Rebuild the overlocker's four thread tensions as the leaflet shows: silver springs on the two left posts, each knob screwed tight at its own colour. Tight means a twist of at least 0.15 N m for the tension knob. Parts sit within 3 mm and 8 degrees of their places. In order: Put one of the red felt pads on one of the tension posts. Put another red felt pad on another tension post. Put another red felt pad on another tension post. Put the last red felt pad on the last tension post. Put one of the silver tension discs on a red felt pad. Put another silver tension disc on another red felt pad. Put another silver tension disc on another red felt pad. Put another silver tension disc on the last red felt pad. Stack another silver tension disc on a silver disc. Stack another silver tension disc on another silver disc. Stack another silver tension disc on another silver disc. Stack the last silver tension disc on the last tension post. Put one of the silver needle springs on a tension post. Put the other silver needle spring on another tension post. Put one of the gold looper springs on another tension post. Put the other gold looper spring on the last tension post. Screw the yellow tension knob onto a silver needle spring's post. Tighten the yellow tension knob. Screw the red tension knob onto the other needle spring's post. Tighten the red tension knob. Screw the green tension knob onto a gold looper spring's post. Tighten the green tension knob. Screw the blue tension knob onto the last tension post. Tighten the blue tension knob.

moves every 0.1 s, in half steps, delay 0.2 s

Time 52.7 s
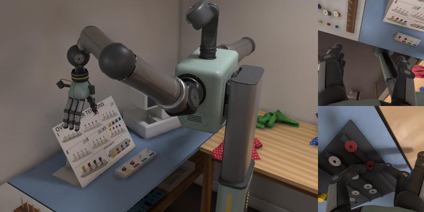C525 R610756776500600500534500406016t500481630i523603629m500515631r477602629e618633721 L433652552500600501540499592126t500576645i523426647m500426647r477426647e473579489

R499494498t500504498i500492507m500494497r500494505
R501482497i500496503m500495498r500494505
R501464497i500498501r500494505
R492444486i500498501r500494504
R472424467i500497502r500497502e548482461
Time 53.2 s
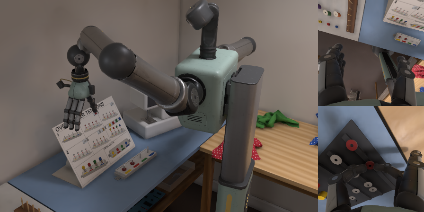C525 R610754776500600500534500406014t500481629i523593637m500513630r477596635e619633720 L433652552500600501540500592126t500576645i523426647m500426647r477426647e473579489

R451424445i500495503r500498501
R431444426i500495503r500496502
R419462412
R414468407i500496502r500495503e524496476
R417470408r500495503e514504483
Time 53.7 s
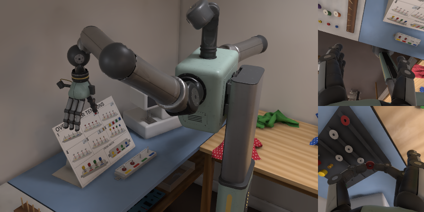C525 R597737763500600500534500406014t500482629i523587641m500513630r477589640e630628711 L433652552500600501540499592126t500576645i523426647m500426647r477426647e473578489

R415470409e505504496 Le500502500
R414474407i500497501e496502506
R416482406e486504517
R412488406e468510532
R412494408
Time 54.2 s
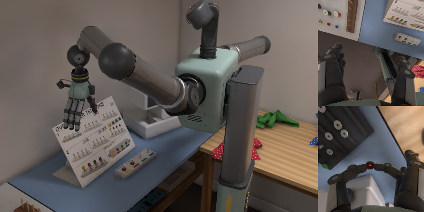C525 R571730736500600500534500406014t500482629i523582643m500513630r477583643e632628709 L433652552500600501540500592126t500576645i523426647m500426647r477426647e473578489

R411498409
R408500412
R405500416
R403498416
R403498416
